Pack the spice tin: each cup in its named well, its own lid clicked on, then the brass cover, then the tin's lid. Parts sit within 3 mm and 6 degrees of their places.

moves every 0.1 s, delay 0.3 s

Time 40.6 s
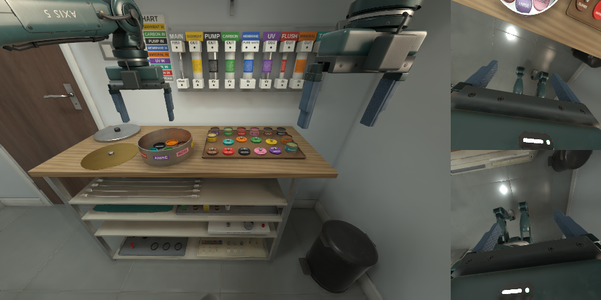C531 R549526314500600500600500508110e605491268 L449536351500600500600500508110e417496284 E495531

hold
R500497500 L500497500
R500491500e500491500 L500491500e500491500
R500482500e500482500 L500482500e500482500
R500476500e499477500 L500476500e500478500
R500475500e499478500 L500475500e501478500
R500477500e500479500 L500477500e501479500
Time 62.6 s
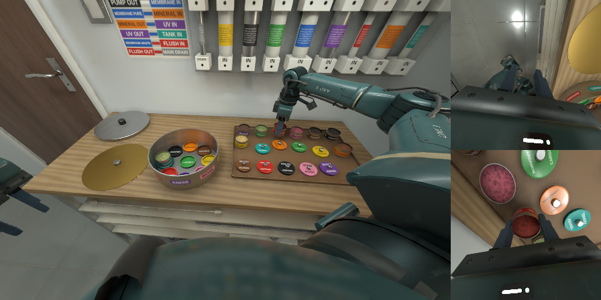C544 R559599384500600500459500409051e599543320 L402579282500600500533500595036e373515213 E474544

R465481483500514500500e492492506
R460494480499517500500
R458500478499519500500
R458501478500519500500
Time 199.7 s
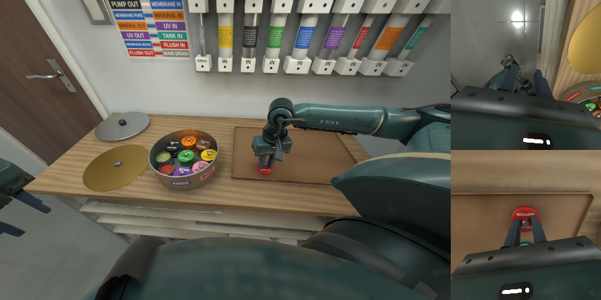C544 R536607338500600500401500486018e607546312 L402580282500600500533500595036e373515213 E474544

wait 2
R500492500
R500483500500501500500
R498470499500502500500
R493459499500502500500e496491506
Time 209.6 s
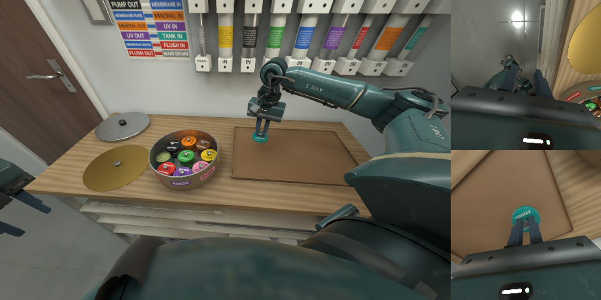C544 R531587360500600500409500540014e597543322 L402580282500600500533500595036e373515213 E474544

R445501490500503500500
R444501489500503500500
R444502489500504500500
R445502489500504501500
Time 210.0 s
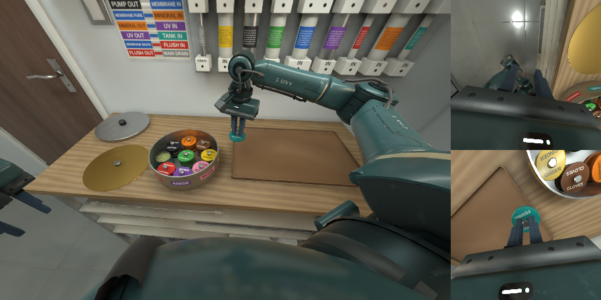C544 R508584356500600500411500546014e581543331 L402580282500600500533500595036e373515213 E474544

R445502489500504501500
R445501489500503501500
R445501489500503500500
R445502490501504500500
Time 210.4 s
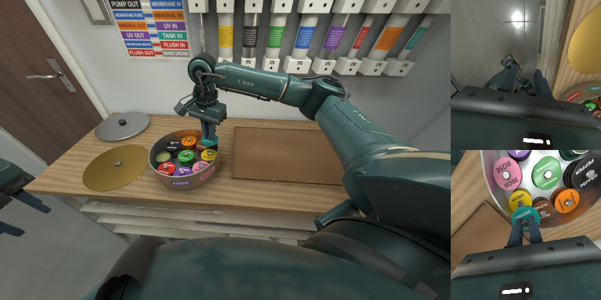C544 R484585351500600500414500551014e559543337 L402580282500600500533500595036e373515213 E474544

R446502490501504501500
R452501490500503501500
R461500492500502501500
R474500495
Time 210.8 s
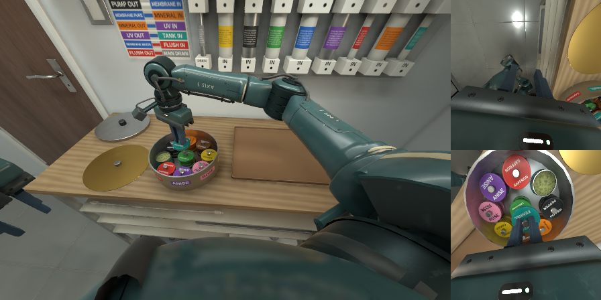C544 R460586346500600500417500555014e536542337 L402580282500600500533500595036e373515213 E474544

R487501498501501500500
hold
R499500500
hold
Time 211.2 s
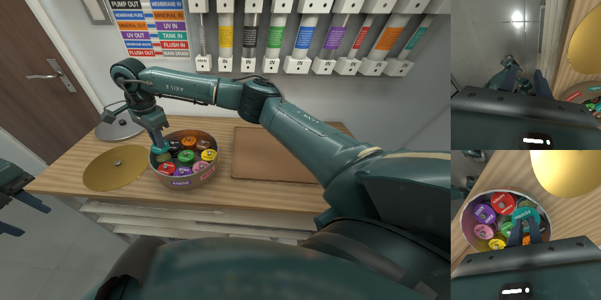C544 R445586343500600500418500558014e519541332 L402580282500600500533500595036e373515213 E474544

hold
R500508501
R500518501
R500525501
R500526500
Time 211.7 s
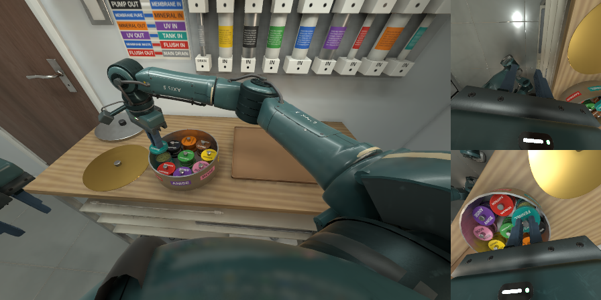C544 R444586343500600500419500558014e518541331 L402580282500600500533500595036e373515213 E474544

R500525500
R500521500
R500515500
R500516500500500500510
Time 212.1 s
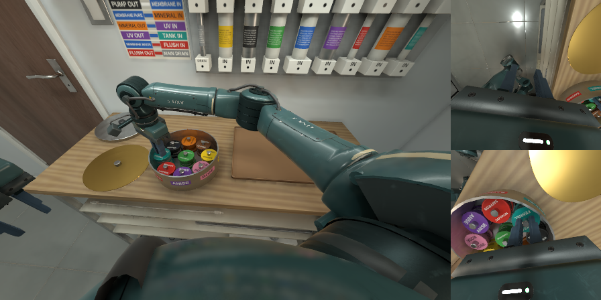C544 R444597343500600500419500558014e518545331 L402580282500600500533500595036e373515213 E474544

R500516500499500500504
hold
hold
hold
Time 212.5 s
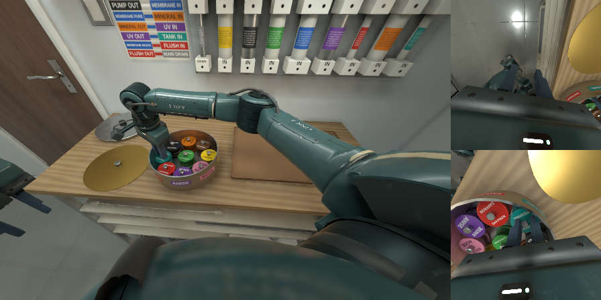C544 R443599345498600501419498558022e518547332 L402580282500600500533500595036e372515213 E474544

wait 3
R502508499
R502499499
R503482499
R506464501
R518461505
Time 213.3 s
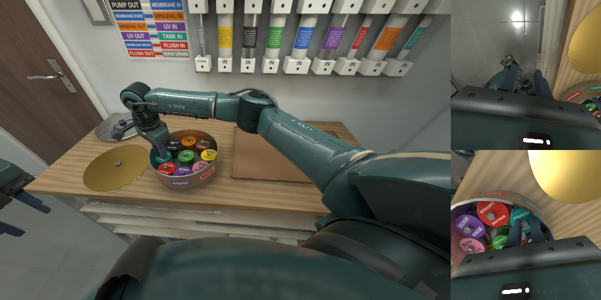C544 R444599344499600501419499558018e518547332 L402580282500600500533500595036e372515213 E474544

R533471510
R543482514
R547489514
R548492514
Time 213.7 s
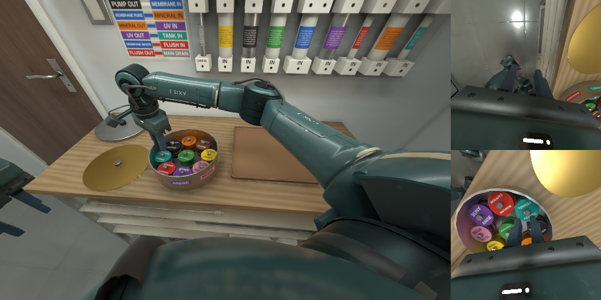C544 R448587345499600500419499558018e522542333 L402580282500600500533500595036e373515213 E474544

R548493514
R548493514
R549493514
R548492514
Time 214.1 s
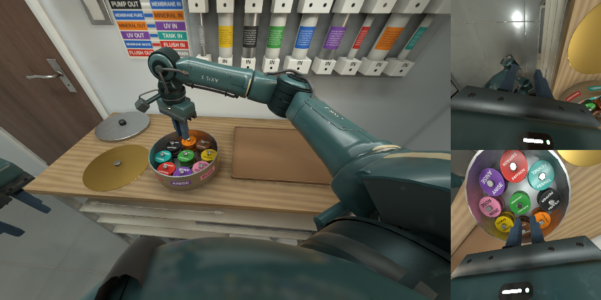C544 R467581350499600500419499558018e541540337 L402580282500600500533500595036e373515213 E474544

R547492514
R540494512
R531495510
R519497506
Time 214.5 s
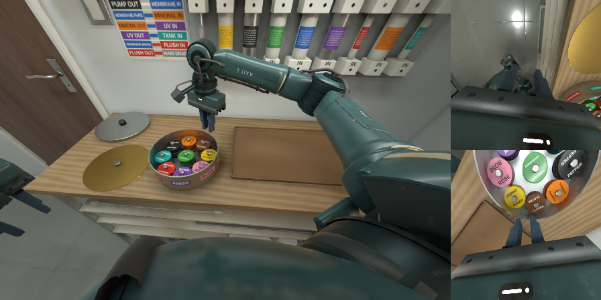C544 R489578357499600500419499558018e560540337 L402580282500600500533500595036e373515213 E474544

R510499503
hold
hold
R500500500
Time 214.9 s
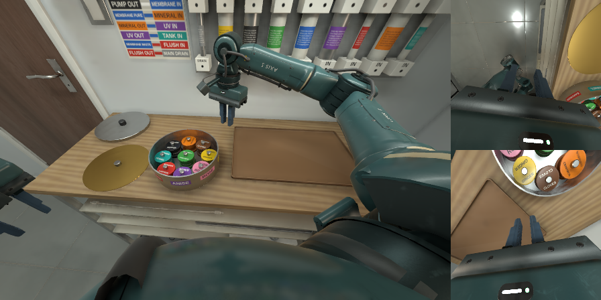C544 R502575361499600500419499558018e571539335 L402580282500600500532500595036e373515213 E474544

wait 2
B500502496
B501507490
B502512482
B503516475
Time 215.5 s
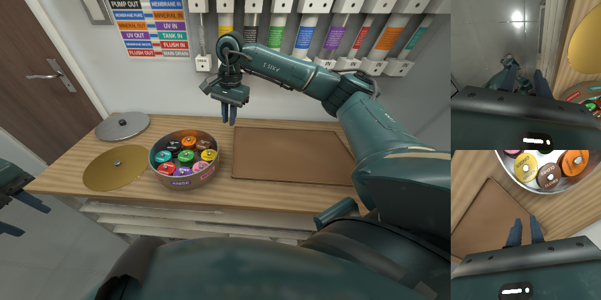C544 R503575361499600500419500558018e572539335 L402580282500600500533500595036e373515213 E474544

B504520468
B505523462
B506527456
B507530452
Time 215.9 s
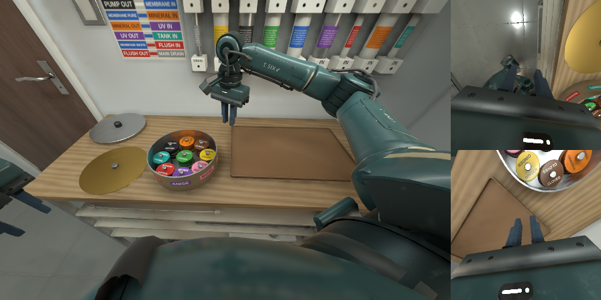C544 R503575361499600500419500558018e572539335 L402580282500600500533500595036e373515213 E474544

B507533448
B508535444
B508536441
B509536441
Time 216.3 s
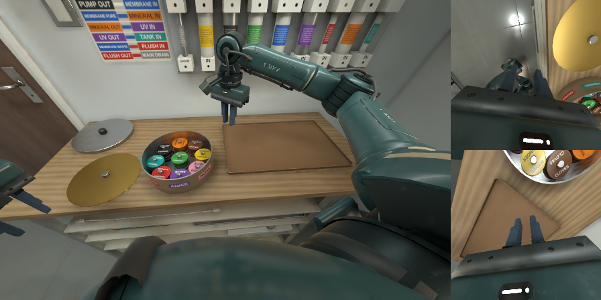C544 R503575361499600500419499558018e572539335 L402580282500600500533500595036e373515213 E474544

B509537440
B509537440
B508536442
B508534444
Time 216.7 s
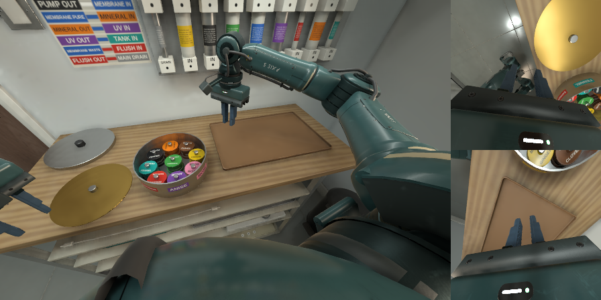C544 R503575361499600500419499558018e572539335 L402580282500600500533500595036e373515213 E474544

B507532448
B506530453
B506526458
B505523462
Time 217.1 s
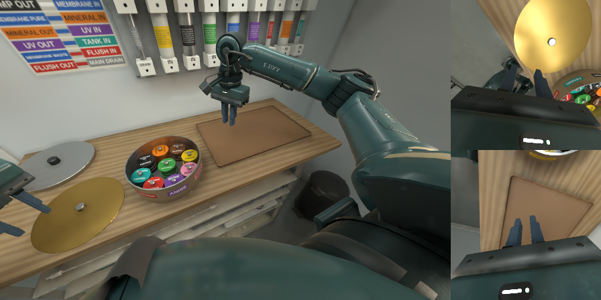C544 R503575361499600500419499558018e572539335 L402580282500600500533500595036e373515213 E474544

B504519469
B503515475
B502511483
B501506490
